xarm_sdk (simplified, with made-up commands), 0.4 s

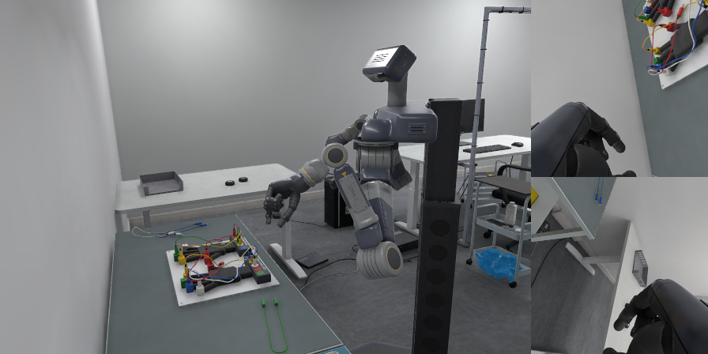R 322 -451 1070, 20 -60 -77, 95 31 0, 11, tips 15 28 124, 15 65 125, 6 44 74, -10 40 66, -21 39 60. L 322 437 1075, 20 62 -76, -95 31 0, 12, tips 15 -28 125, 15 -67 126, 6 -44 74, -10 -40 66, -22 -39 59. Base. Camera 7 1361 1451, 33 -91 -25, -94 -33 -4
right.set_servo_cartesian([322.2, -451.5, 1069.5, 179.8, 39.4, 108.0])
right.set_gripper_position(101)
right.move_thumb(15.1, 28.0, 124.3)
right.move_index(15.0, 65.3, 125.4)
right.move_middle(6.4, 43.6, 74.3)
right.move_ring(-9.8, 40.4, 65.8)
right.move_little(-21.5, 38.9, 59.6)
left.set_servo_cartesian([322.0, 437.4, 1075.4, 179.7, 40.3, -108.2])
left.set_gripper_position(105)
left.move_thumb(15.0, -28.3, 124.7)
left.move_index(15.4, -66.6, 125.8)
left.move_middle(6.3, -43.6, 74.3)
left.move_ring(-10.1, -40.4, 66.0)
left.move_little(-21.7, -39.0, 59.2)
base.move(0.0, 0.0, 0.0)

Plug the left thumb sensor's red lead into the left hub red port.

right.set_servo_cartesian([321.0, -445.3, 1072.7, 179.8, 39.7, 108.1])
right.set_gripper_position(104)
right.move_thumb(15.1, 28.0, 124.5)
right.move_index(14.9, 65.0, 125.4)
right.move_middle(6.3, 43.5, 74.0)
right.move_ring(-9.8, 40.6, 65.7)
right.move_little(-21.3, 39.0, 59.4)
left.set_servo_cartesian([320.7, 443.8, 1073.1, 180.1, 39.9, -107.9])
left.set_gripper_position(106)
left.move_thumb(14.9, -28.3, 124.7)
left.move_index(15.3, -66.8, 125.9)
left.move_middle(6.2, -43.3, 74.2)
left.move_ring(-10.2, -40.6, 65.8)
left.move_little(-21.5, -39.0, 59.2)
base.move(-24.0, 88.4, 5.9)
